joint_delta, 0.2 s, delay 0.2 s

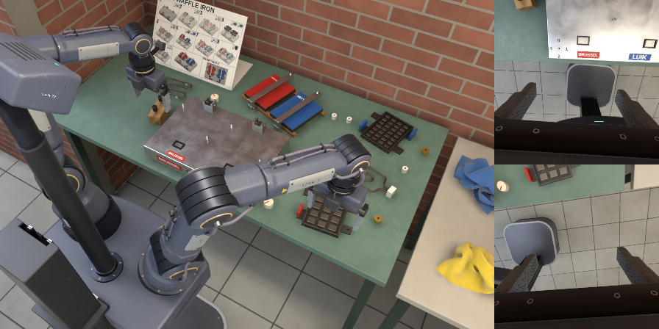R joints 36 1 3 88 -17 80 -31, 327 -480 1170, 0 0 -100, 0 -100 0, 110. L joints -18 13 0 98 -20 76 24, 411 168 1149, 0 0 -100, 0 -100 0, 110. Torso joints 580. Base. Camera -258 -622 2096, 51 34 -79, 54 -84 -1

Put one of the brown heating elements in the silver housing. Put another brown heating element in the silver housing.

R500499500501500500499500 L500498500501500501500500 B607480518
